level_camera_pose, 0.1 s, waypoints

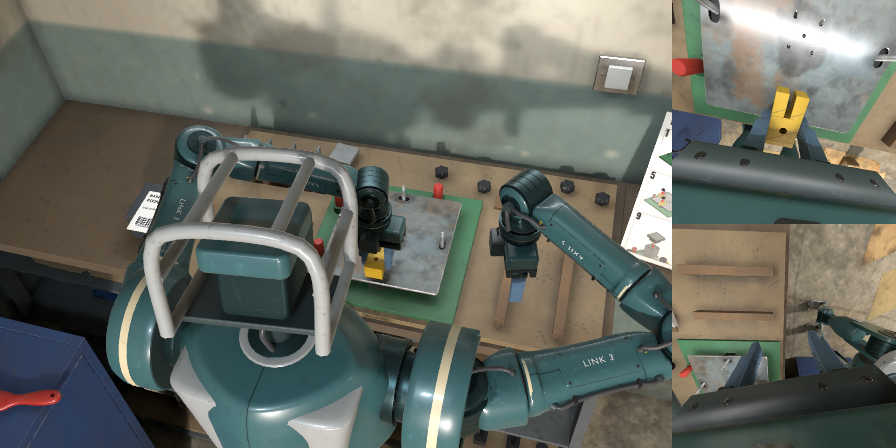R 206 1058 768, 0 100 0, -5 0 -100, 64. L -27 1179 915, 0 100 0, 96 0 -29, 36. Base. Camera 1280, -7 76 65, 100 9 0
R551765442500600500495500400064 L493795479500600500596500471036 B500500500

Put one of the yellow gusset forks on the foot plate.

R552765442 L493796479500600500596500471000
